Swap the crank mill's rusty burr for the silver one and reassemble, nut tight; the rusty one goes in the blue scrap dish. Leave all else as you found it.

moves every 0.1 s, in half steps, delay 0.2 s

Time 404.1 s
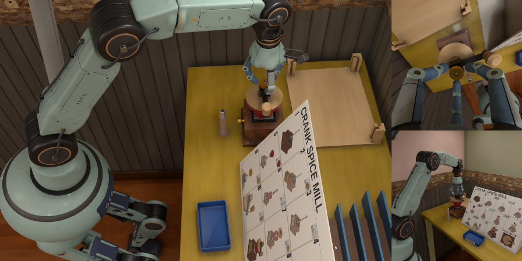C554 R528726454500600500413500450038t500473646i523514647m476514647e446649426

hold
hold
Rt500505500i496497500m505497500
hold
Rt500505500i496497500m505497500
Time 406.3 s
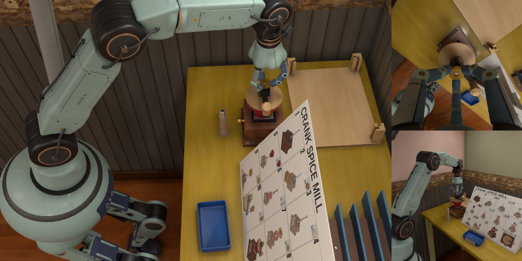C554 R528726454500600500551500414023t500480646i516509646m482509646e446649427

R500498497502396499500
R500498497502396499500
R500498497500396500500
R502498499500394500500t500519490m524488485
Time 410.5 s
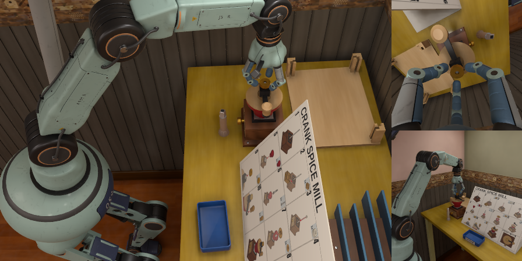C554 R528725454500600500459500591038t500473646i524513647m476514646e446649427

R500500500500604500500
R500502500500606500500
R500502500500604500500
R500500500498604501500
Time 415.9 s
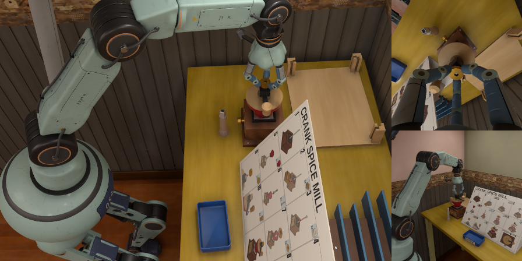C554 R528726454500600500590500545023t500481645i517509646m483510646e446649427

R502500499502394499500
R502498499502396499500
R502498499500396500500
R502498499500396500500
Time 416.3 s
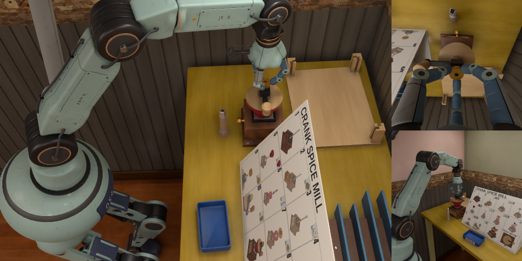C554 R527726454500600500530500595023t500481645i517509646m483510646e446649426

R502498499500396500500
R502496499500396500500
R502496499502396499500t500517492m521486487
R502498499502394499500
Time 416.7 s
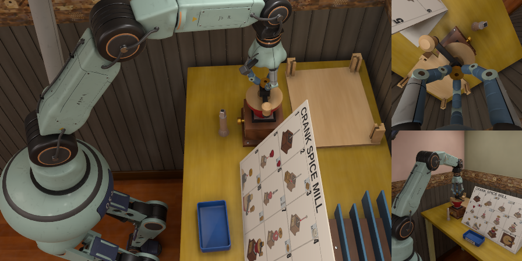C554 R528725454500600500453500589022t500481645i516509646m483510646e446649427

R502498499500396500500
R501498502500396500500
R501498502502394499500
R500496500502402499500
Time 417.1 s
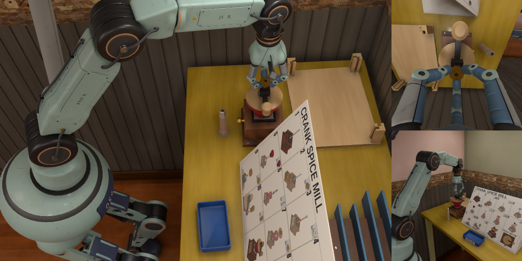C554 R528725454500600500404500528023t500481645i516510646m482510646e446649427

R502498499500442500500
R500500500500480500500
R500500500
hold
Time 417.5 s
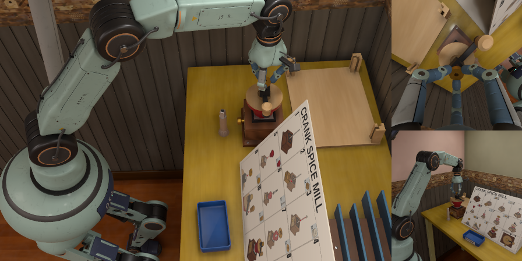C554 R528724454500600500402500481022t500481646i516509646m482510646e446649426

R500498500
R500490500
R500480503500502500500
R497476512500506500500
R495480526500512500500
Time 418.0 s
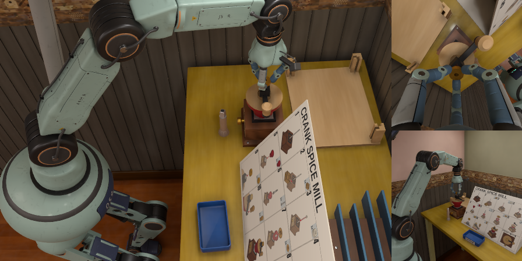C554 R528724454500600500402500481023t500481646i516509646m482510646e446649426

R489494548500520500500i479487486m523488487
R485512567500528500500
R481534575498536501500
R481552577500544500500
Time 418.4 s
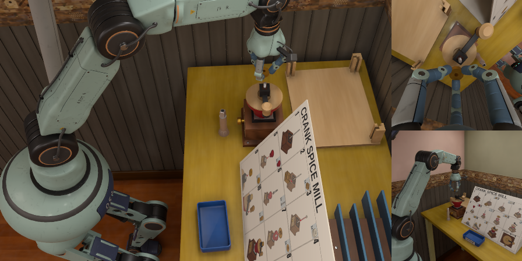C554 R526720462500600500400500493022t500481646i515510646m481509646e446649430

R483564573500550500500
R484570565500552500500
R487578555500552500500
R489586548500552500500
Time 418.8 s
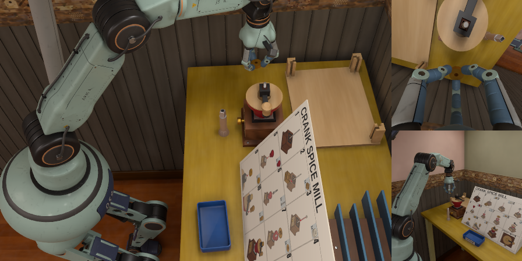C554 R522732478500600499404500528022t500481646i515510646m482509646e448654438

R492590539502550499500i479486487m523489487
R492590529502548499500
R495586519500542500500
R497580512500534500500
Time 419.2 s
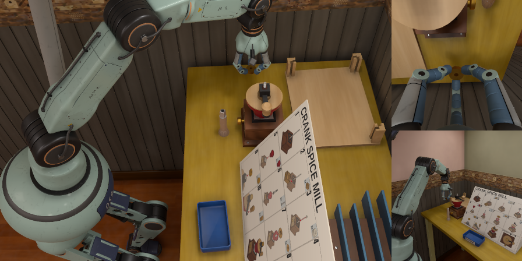C554 R520752488500600500422500562022t500481646i516509646m482509646e452660444

R498566507502524499500
R500552503502518499500
R500538500
R500526500500502500500
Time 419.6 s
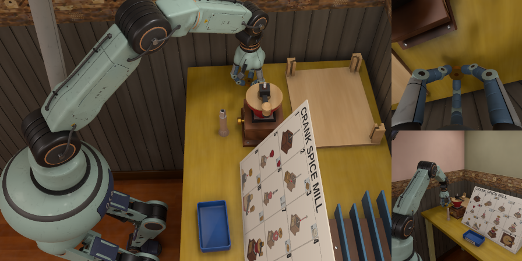C554 R520768491500600500438500579022t500481646i516509646m482510646e456666447

R500516500
R500512500
hold
hold
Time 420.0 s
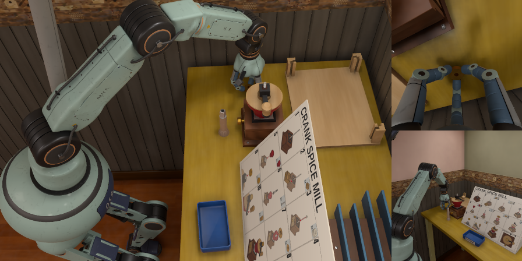C554 R520773491500600500440500580022t500481646i516509646m482510646e457668448

hold
hold
R500500500t500513494i483490491m517491491
Rt500505498i494496497m506497497
Rt500499500i501500500m499500500
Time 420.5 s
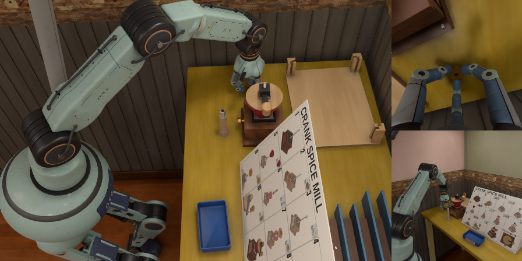C554 R520774491500600500440500580022t500481646i516509646m482510646e457668448

Rt500497500i502501500m497501500
Rt500495500i504502500m496502500
Rt500489500i511506499m491506500
Rt500491500i510506500m493505500
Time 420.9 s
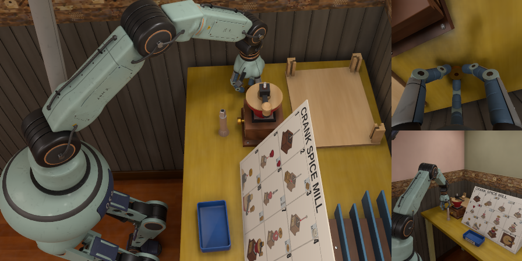C554 R520774491500600500440500580027t500478646i518510647m480511646e457668448

Ri506504500
hold
hold
R500498500
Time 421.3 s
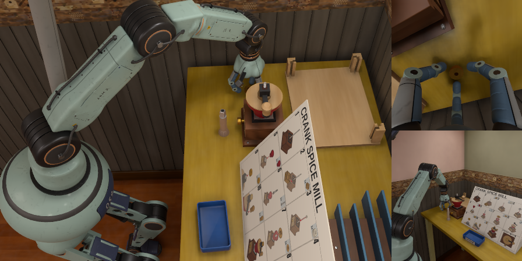C554 R520774491500600500440500580047t500468646i527516646m473516646e457668448

R500490500
R500478500
R500456497500506500500
R502434496500510500500
R503414490500516500500
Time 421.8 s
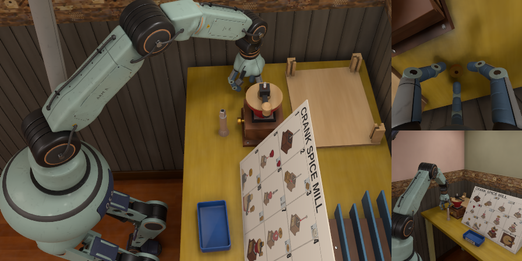C554 R520772491500600500440500580047t500468646i527516646m472516646e457667448

R503406485498522501500
R505402476498526501500
R507404470500528500500
R510406460500528500500
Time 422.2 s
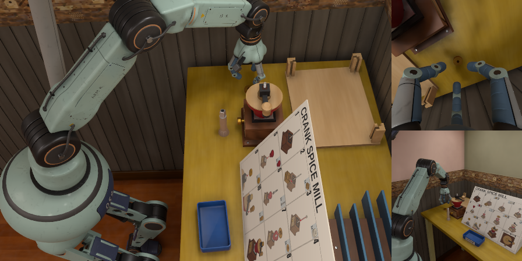C554 R520751488500600500453500588047t500468646i527516646m472516646e451658443

R512412453500528500500
R515420443498530501500
R516426435498530501500
R517436427500528500500
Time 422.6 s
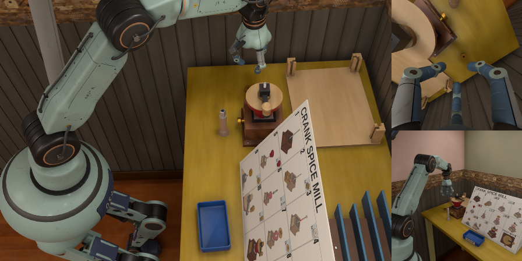C554 R522733480501600500471500596047t500468646i527516646m472516646e448653438

R518452421500524500500
R517478427498520501500
R516504438498516501500
R510530457500512500500
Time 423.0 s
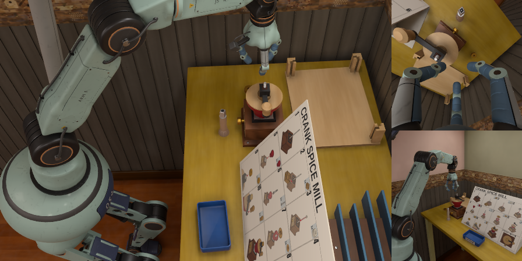C554 R526718462500600500493500600047t500468646i527516646m472516646e445649429

R505548476500508500500
R503550490
R502542499
R500530500
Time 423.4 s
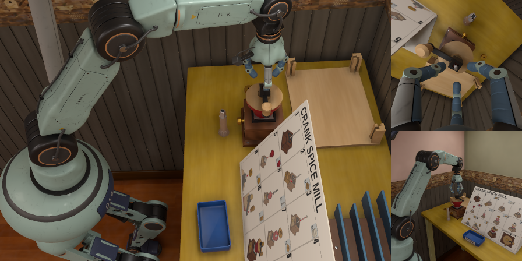C554 R528726454500600500502500600047t500468646i527516646m472516646e446649427

R500516500
R500508500
hold
R500500500500502500500
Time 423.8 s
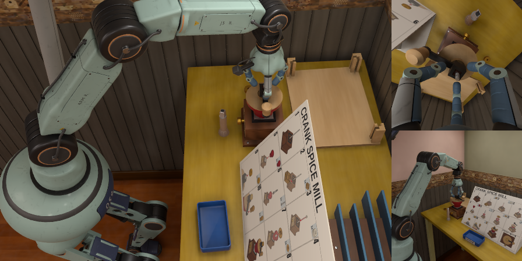C554 R528731454500600500502500600047t500468646i527516646m472516646e447650427

R500500500
hold
hold
Rt500503500i496498500m503498500
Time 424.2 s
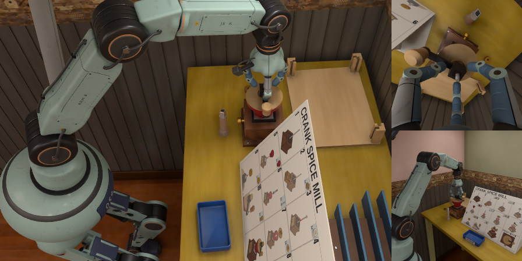C554 R528731454500600500502500600047t500468646i527516646m472516646e447650427

hold
Rt500503500i496498500m503498500
Rt500503500i496498500m503498500
Rt500503501i496498501m503498501
Rt500503501i496498501m503498501
Rt500504500i496497500m504498500
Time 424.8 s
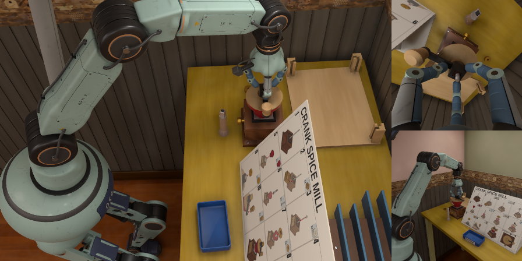C554 R528731454500600500502500600038t500472646i522513646m476514646e447650427

Rt500505500i499499500m505497500
Rt500505500i500500499m505497500
Rt500505500i500500499m500500499
Rt500503500m500500499
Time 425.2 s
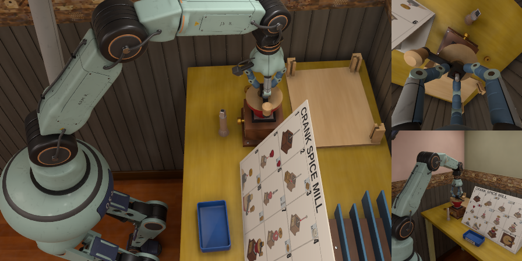C554 R528731454500600500502500600031t500477646i520512647m479512647e447650427

Rt500507497i487493495m512493495
Rt500513493i478488489m522487489
Rt500514493i479488489m522488489
R500494500m521490489
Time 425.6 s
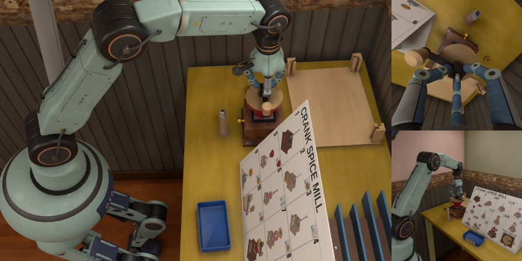C554 R528731454500600500502500600026t500481646i520511646m481511647e447650427

R500484500i480490490
R500470500
R500458500i480491490
R497450500t500514493i478490489m522490489
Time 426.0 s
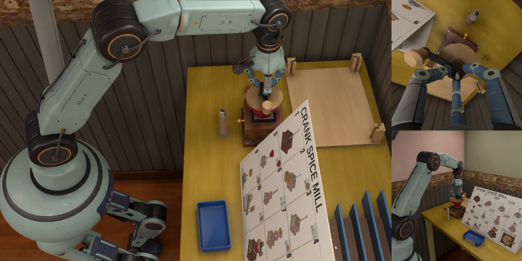C554 R528728454500600500502500600025t500481646i520510646m481510646e447649427

R496448498t500516492i476489487m524488487
R488458491t500518490i474487484m526487484
R474476479t500519490i472487484m528487483
R460498468
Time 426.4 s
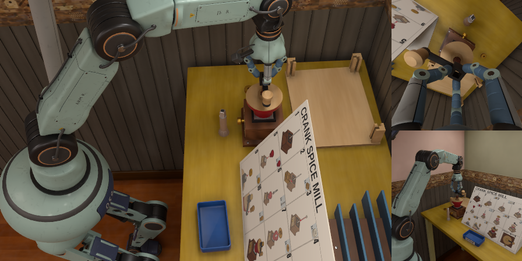C554 R526718453500600500502500600024t500482646i519510646m482510646e444647426

R447520457
R438540452
R437554450
R438562452
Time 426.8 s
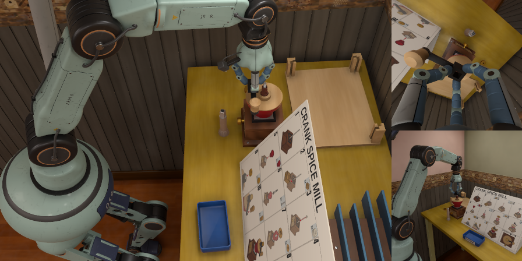C554 R517720446500600500502500600024t500482645i519510646m482510646e437642422

R440568455
R444572457
R447574457
R451578462
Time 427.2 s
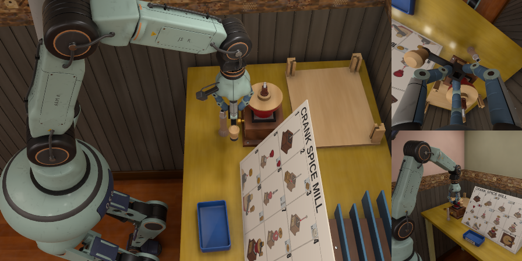C554 R504735435500600500502500600024t500482645i519510646m482510646e427636417

R455580467
R463582471
R469580476
R477572483
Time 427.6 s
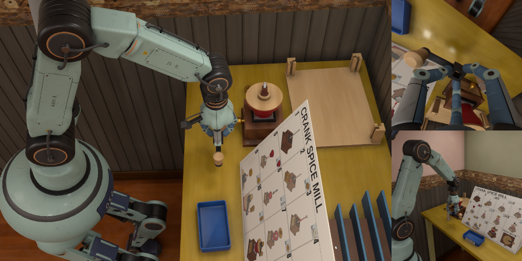C554 R492755427500600500502500600024t500482645i519510646m482510646e427636415

R487560490i472488484m528487483
R495546496
R499532498
R500522500
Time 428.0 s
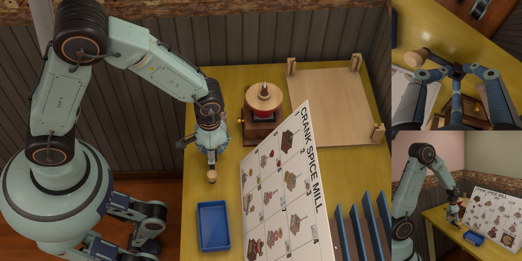C554 R489768424500600500502500600024t500482645i519511646m482510646e432639415

R500514500
R500508500
Rt500517491m529488483
hold
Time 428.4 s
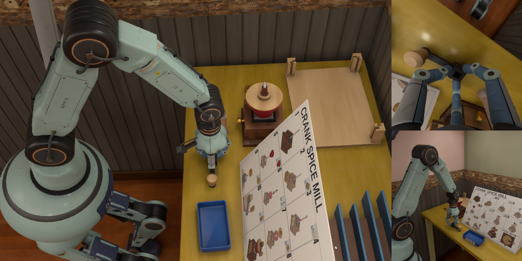C554 R489773424500600500502500600024t500482645i519511646m482510646e436641415

hold
R500500500t500509496i484494493m516493493
Rt500499500i499500500m500499500
Rt500498500i502501500m498501500
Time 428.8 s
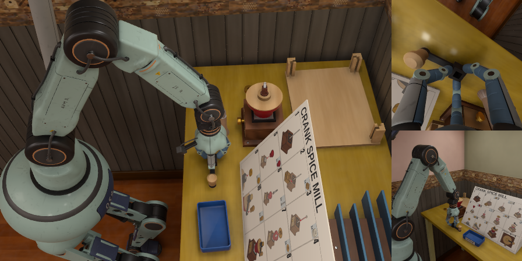C554 R489773424500600500502500600024t500482645i519511646m482511647e436641415

Rt500496500i503502500m497502500
Rt500489500i508505499m492505499
Rt500487501i510506500m490506500
Ri506504500m493504500
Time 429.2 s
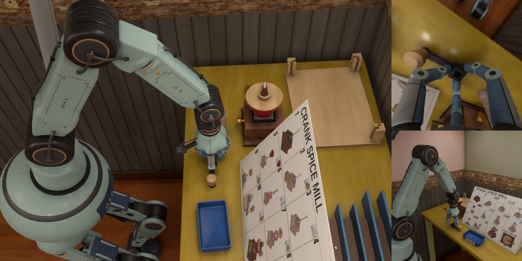C554 R489773424500600500502500600035t500477646i523513647m477513647e436641415

Ri502501500m497502500
hold
hold
R500494500
R500486500
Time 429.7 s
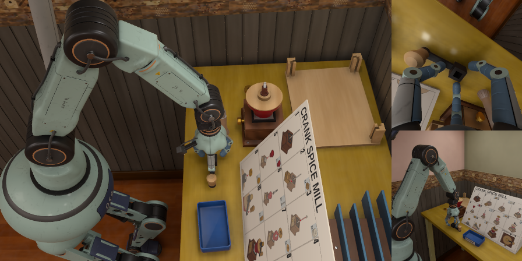C554 R489773424500600500502500600051t500467646i529517647m471517646e436641415

R501468502
R504446502
R510426507
R519416515
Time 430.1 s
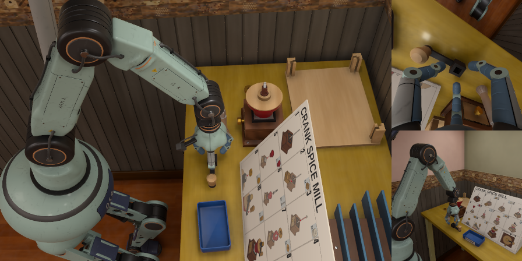C554 R489765424500600500502500600051t500467646i529517646m471517646e431638415

R529410525
R537412529
R544416534
R548420536500498500500
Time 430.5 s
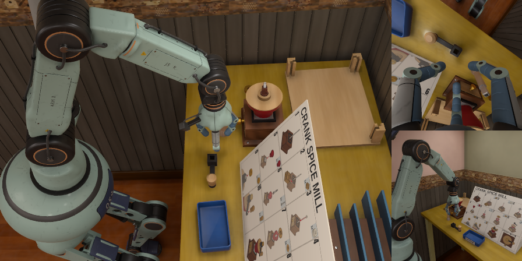C554 R495746429500600500502500600051t500467646i529517646m471517646e424635415

R552424541
R554428542
R560432545
R565440549
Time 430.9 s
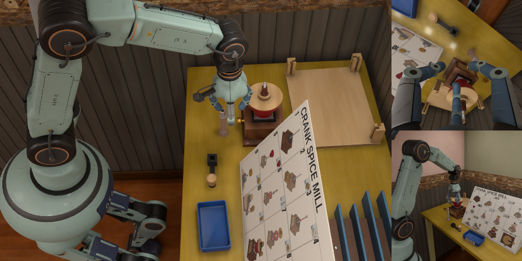C554 R506728438500600500501500600051t500467646i529517646m471517646e427636417

R567454552
R566474550
R557502545
R544532534
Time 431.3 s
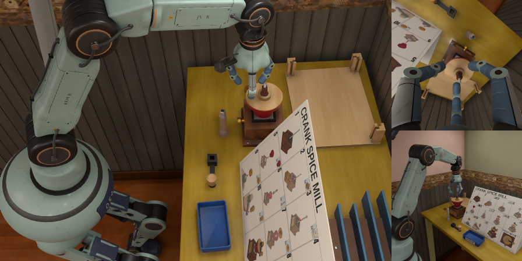C554 R519718447500600500502500600051t500467646i529517646m471517646e435641421

R530554523
R516564511
R505564504
R501552502
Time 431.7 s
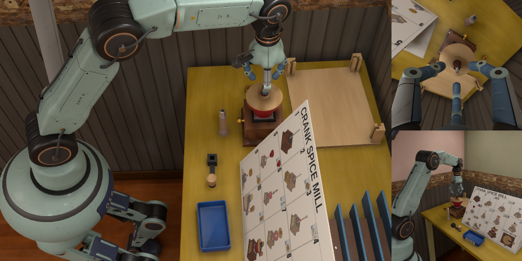C554 R527728454500600500502500600051t500467646i529517646m471517646e447649427

R500536500
R500520500
R500510500
R500504500
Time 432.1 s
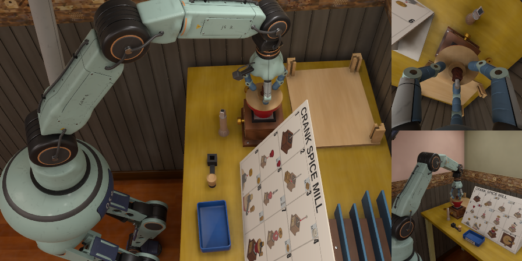C554 R528736454500600500502500600051t500467646i529517646m471517646e448651427

hold
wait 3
Rt500505500i496498500m504498500
hold
Rt500505500i496498500m504498500
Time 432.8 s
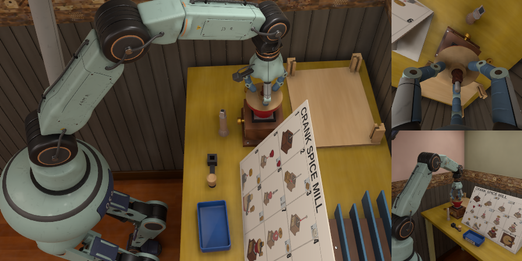C554 R528737454500600500501500600049t500468646i528516646m471516646e448651427

Rt500505500i496498500m504498500
Rt500505500i496498500m504498500
Rt500505500i496498500m504498500
Rt500505500i496498500m504498500
